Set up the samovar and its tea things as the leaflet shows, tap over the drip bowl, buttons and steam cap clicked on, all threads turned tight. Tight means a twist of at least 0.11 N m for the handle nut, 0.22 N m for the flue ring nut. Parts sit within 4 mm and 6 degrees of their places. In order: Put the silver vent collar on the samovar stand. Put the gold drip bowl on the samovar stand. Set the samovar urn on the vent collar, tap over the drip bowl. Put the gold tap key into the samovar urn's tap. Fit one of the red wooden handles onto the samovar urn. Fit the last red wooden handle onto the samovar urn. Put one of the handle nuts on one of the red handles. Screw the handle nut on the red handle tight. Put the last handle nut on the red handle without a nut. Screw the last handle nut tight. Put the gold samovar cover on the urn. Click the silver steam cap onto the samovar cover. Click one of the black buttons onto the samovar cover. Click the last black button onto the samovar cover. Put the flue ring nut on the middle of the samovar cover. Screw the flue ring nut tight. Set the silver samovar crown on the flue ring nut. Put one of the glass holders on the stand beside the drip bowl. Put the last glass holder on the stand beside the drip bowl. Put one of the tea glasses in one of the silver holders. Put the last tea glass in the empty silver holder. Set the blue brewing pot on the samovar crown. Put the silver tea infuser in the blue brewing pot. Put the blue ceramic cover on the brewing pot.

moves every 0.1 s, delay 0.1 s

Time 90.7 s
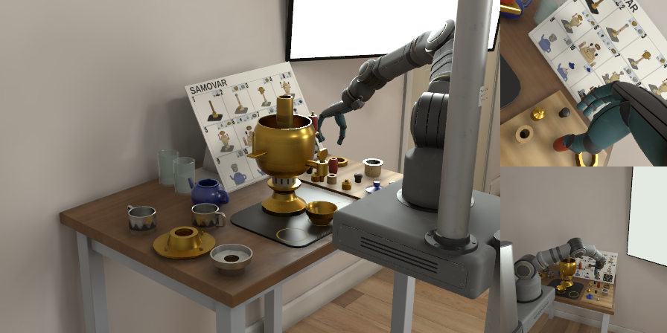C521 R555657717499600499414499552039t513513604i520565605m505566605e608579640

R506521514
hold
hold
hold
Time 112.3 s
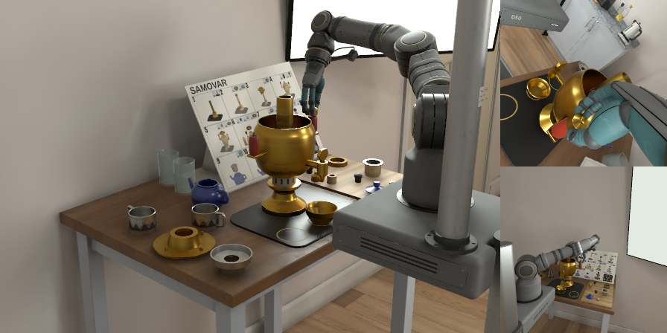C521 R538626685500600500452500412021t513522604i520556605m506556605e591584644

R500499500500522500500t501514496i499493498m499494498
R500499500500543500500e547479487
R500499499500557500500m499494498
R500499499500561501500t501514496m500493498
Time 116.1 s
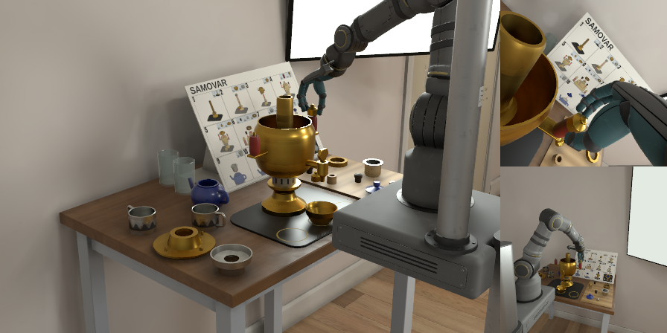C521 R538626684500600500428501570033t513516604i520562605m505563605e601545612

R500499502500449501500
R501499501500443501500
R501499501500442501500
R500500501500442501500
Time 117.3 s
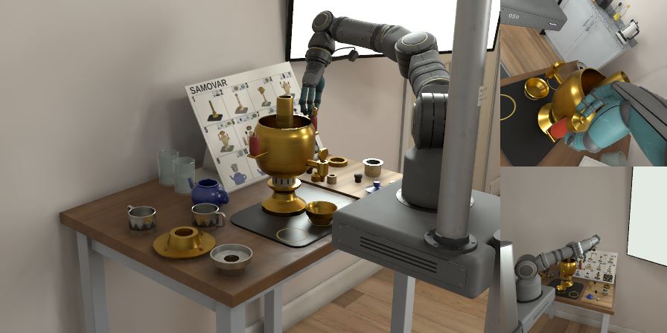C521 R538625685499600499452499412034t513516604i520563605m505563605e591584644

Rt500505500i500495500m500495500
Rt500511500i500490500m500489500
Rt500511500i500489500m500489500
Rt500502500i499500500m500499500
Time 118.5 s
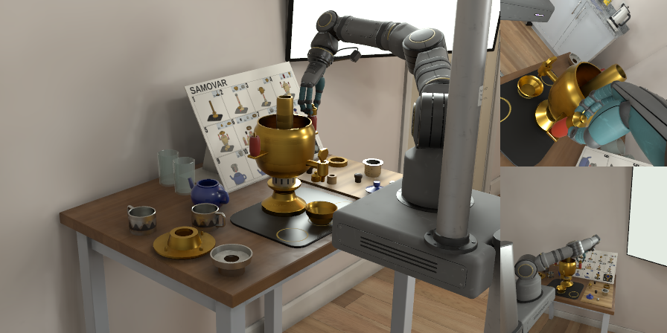C521 R538625685500600500433500426017t513525604i519555605m506554605e596582644

R500499499500562500500t501511497i500495499m500496498
R500499499500562501500t502512497i499494499m500495498
R499499499500562501500t502514496e515450456
R500499499500562501500i499494498
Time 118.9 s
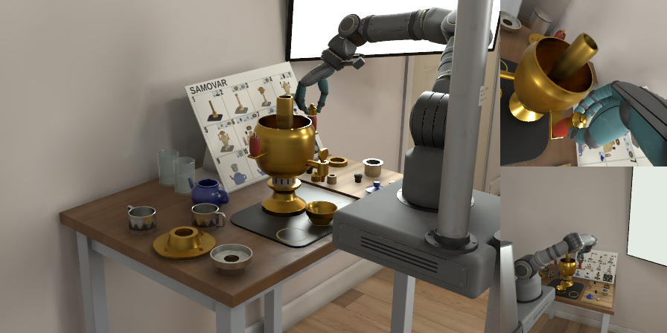C521 R538625685501600500400500495017t512525604i520555605m505554604e614569633

R499500499500563500500t503515495i499492498m500493498
R499501499500563500500
R499499500501551500500
R499498500501529501500
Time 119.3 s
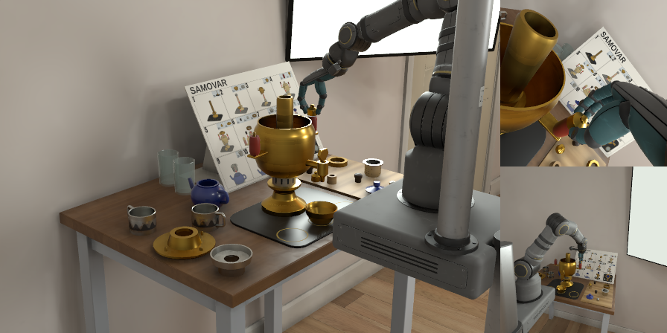C521 R538626685500600499431501572016t511525604i520555605m505554605e600545611

hold
hold
hold
Rt504510497i499495498m500496498
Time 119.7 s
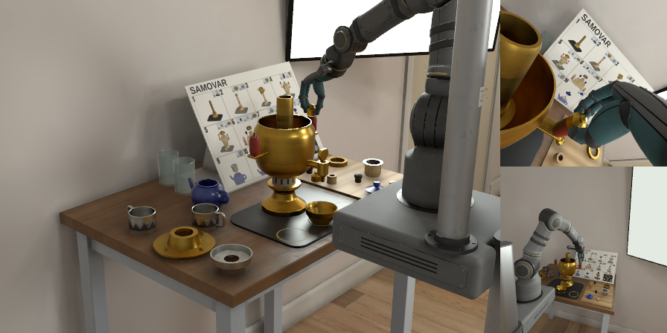C521 R538626685499600500438500578016t512525604i520555605m505554605e597544609

hold
Rt502505499i499497499m500498499
Rt499500500i500500501m500500501
Rt499499500i500501500m500501500
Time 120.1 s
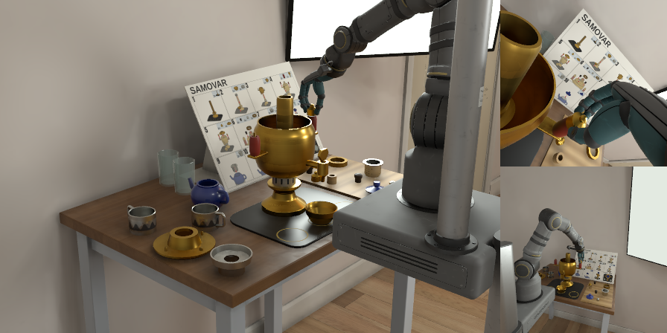C521 R538625685499600500438500578019t512524604i520556605m505555605e597544609

R500499500t500499500i500501500m500502500
Rt500499500i500502500m500502500
Rt500498500i500503500m500503500
Rt500494500i500506500m500507500
Rt501494500i500505500
Rm500504500
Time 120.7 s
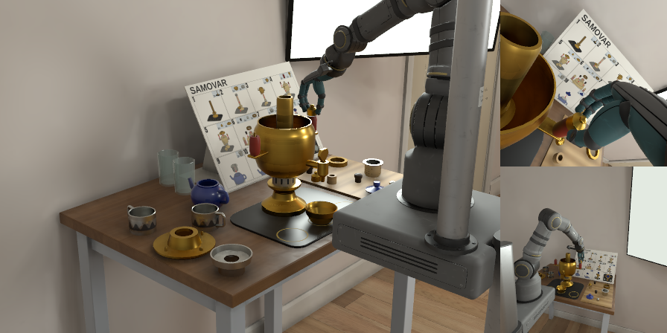C521 R538625685499600500438500578028t512520604i520560605m505560605e597544609

hold
R499500501500497500500
R499500501500490500500
R499501501500477499500
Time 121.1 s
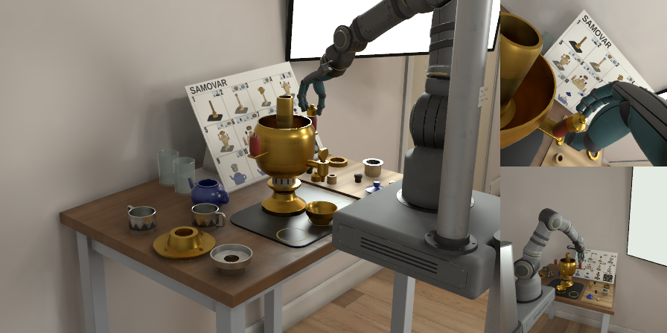C521 R538625685499600500436500577033t513517604i520562605m505563605e598544609

R500501500500461500500e543530533
R500499501500449500500
R501498502500443501500
R500499501500442501500
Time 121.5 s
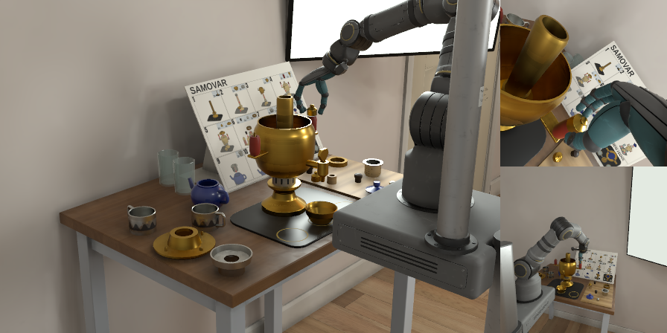C521 R538625685501600500407501536033t513517604i520563605m505563605e610553619

R500501501500442501500
R500501500500442500500
R500501500500442500500
R499501500499442499500
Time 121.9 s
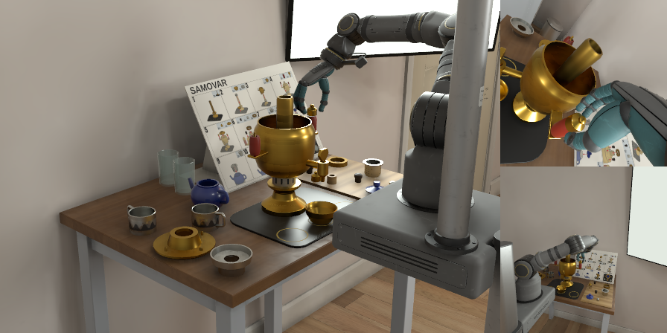C521 R538625685499600501407500464034t513516604i520563605m505563605e613572635

R499501500499442499500
R499501499500453499500
R499500498500472499500
hold
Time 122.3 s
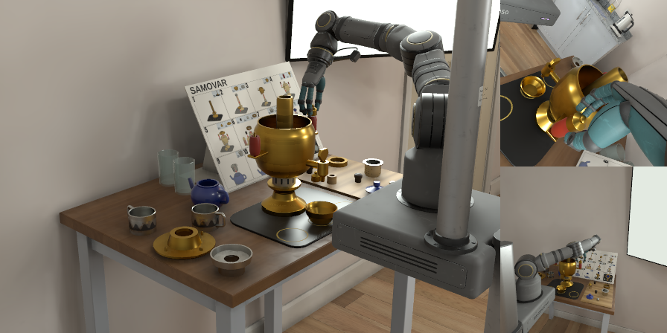C521 R538625685498600500448499415034t513516604i520563605m505563605e594584644

hold
R499500500t500505500i500494500m500494500
Rt500511500i500489500m500489500
Rt500503500i500499500m500499500
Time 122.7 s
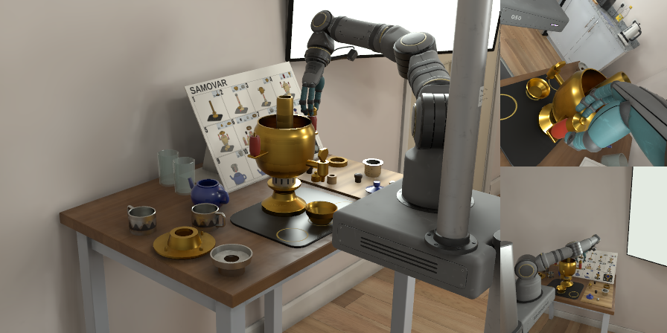C521 R538625685499600500452500412025t513520604i520558606m505558605e591584644

Rt501508499i499497499m500497499
Rt501513496i499496498m500496497
Rt501516495i499492498m500493497
hold
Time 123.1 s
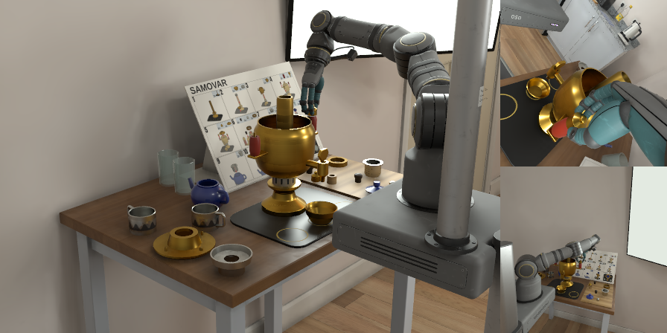C521 R538625685500600500452500412018t513525604i520555605m506556604e591584644

Rm499494498
R500499500500512500500
R500499500500533500500e537482491
R500499500500551500500t501514496m500495499
R500499499500560500500
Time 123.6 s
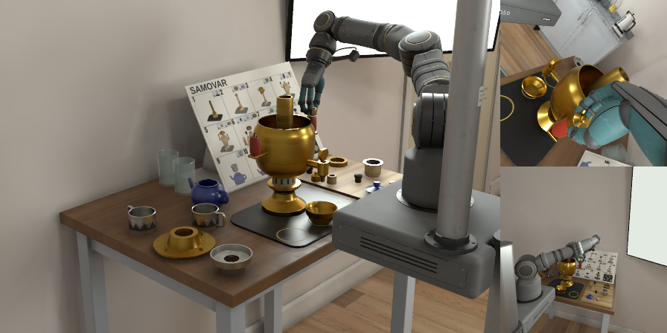C521 R538626685500600500432500426017t513525604i520555605m505555604e601579642

R500498499500562500500
R500499499500562501500
R500499499500562501500
R500499500500562501500
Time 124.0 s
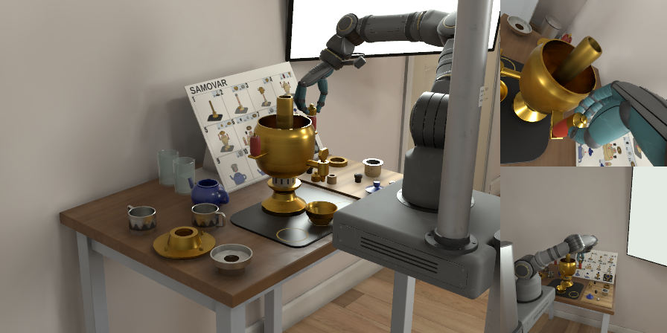C521 R538625685501600500401501485017t513525604i520555605m505555605e614569633

R499500500500562500500
R500501500500562499500
R500499500501551500500
R500497501501530501500
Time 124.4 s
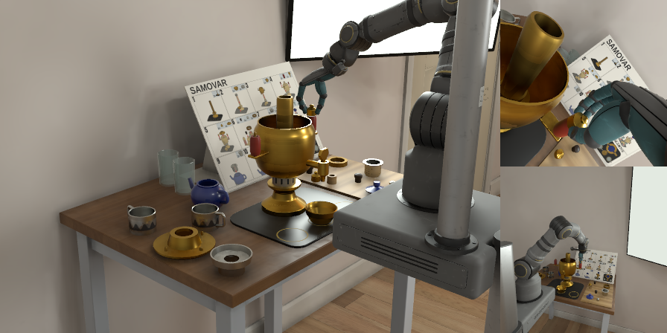C521 R538626685501600499425501567017t512526604i520555605m505556605e601546612

hold
Ri499494498m500493497
hold
hold
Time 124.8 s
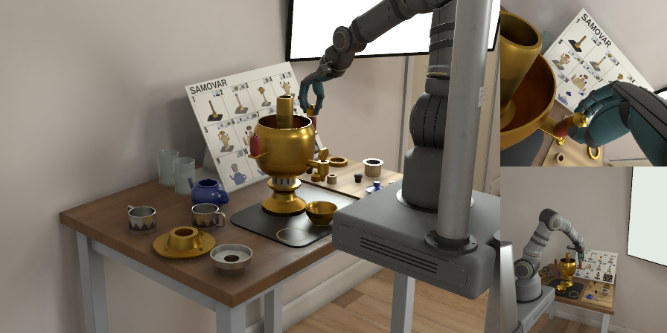C521 R538626685499600499438500578017t513526604i520555605m505556605e598544609

Rt501506498i499497499m500497499
Rt499500500i500500501m500500501
Rt500499500i500501500m500501500
Rt500499500i500502500m500502500
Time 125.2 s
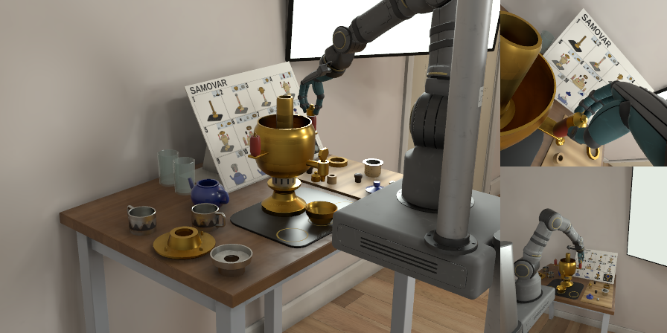C521 R538626685499600500438500578019t513524604i520555605m505556605e598544609

Rt500499500i500502500m500503500
R500500500t500498500i500503500m500503500
Rt500494500i500505500m500504500
Rt500493500
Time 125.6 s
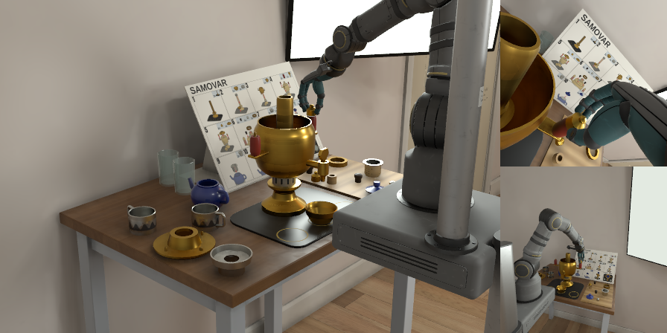C521 R538625685499600500438500578026t513521604i520559605m505560605e598544609

R500500500t500495500m500503500
hold
R500500500500496500500
R499500501500490500500
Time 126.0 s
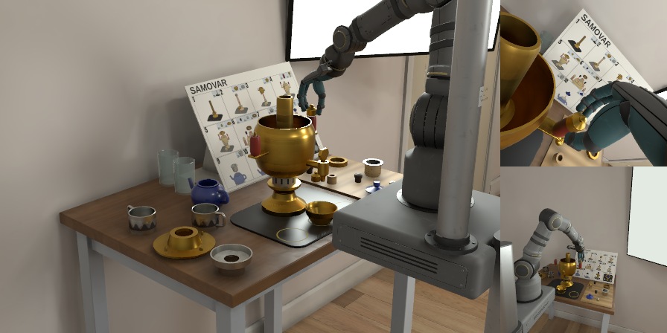C521 R538625685500600500438500578033t513516604i520562605m505563605e598544609

R499501501500477500500e525515519
R499501501500461500500
R500500501500449500500
R500498502500444501500
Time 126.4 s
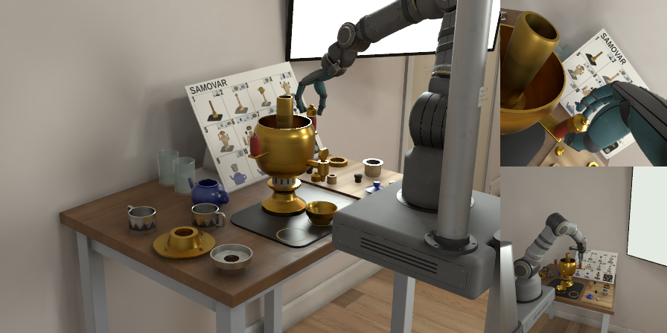C521 R538626685500600500415501552033t513516604i520562605m505563605e606549615

R500499502500442501500
R500500501500442501500
R500501500500442500500
R500501500500442500500
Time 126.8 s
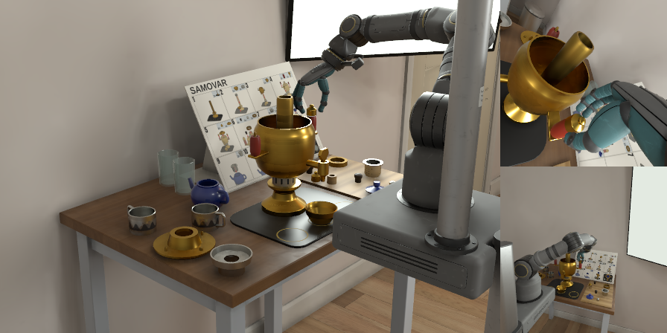C521 R538625685499600500402499482033t513516604i520562605m505563605e615569632

R499501500500442499500
R499501500500442499500
R499501499500453499500
R499500499499472499500
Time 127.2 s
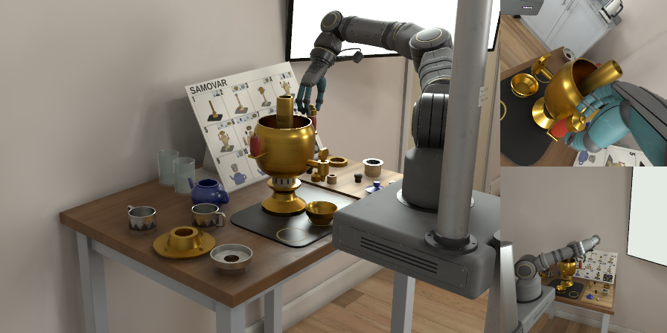C521 R538625685499600500444499417033t513516604i520562605m505563605e594584644

hold
hold
Rt500505500i500495500m500495500
Rt500511500i500489500m500489500
